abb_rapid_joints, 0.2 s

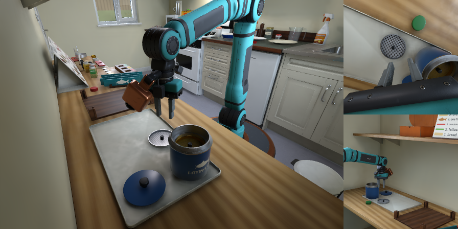R joints 12 0 104 1 76 -20, 643 -122 139, 0 1 -100, -14 99 1, 36. Camera 1075 169 440, -74 -45 -51, -51 86 -2
MoveAbsJ [12.0,0.4,103.6,0.5,75.8,-20.4], vmax, fine, tool0;
g_MoveTo 35.7;

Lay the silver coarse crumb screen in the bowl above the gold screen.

MoveAbsJ [14.4,0.7,108.3,-0.1,70.7,-23.6], vmax, fine, tool0;
